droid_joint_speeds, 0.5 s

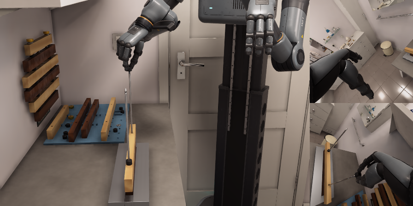R joints 14 42 -36 129 2 -96 53, 509 -209 364, 4 -21 -98, 99 -15 8, 4, tips 17 32 123, 25 61 125, 6 44 67, -13 41 59. L joints 20 8 -12 128 -10 -115 30, 509 216 464, 0 0 -100, -94 -33 0, 96, tips 17 13 122, 29 -106 123, 6 -107 125, -18 -107 121. Torso joints 897. Camera 1424 490 627, -79 -51 -33, -54 84 -2

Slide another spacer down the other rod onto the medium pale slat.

[-0.29, 0.01, 0.28, 0.00, 0.31, 0.43, 0.06, 1.00, 0.000, 0.000, 0.000, 0.000, 0.000, 0.000, 0.000, 0.000, 0.000, 0.000, 0.000, 0.000, 0.00, 0.00, 0.00, 0.00, 0.00, 0.00, 0.00, 0.00, 0.000, 0.000, 0.000, 0.000, 0.000, 0.000, 0.000, 0.000, 0.000, 0.000, 0.000, 0.000, -0.001]
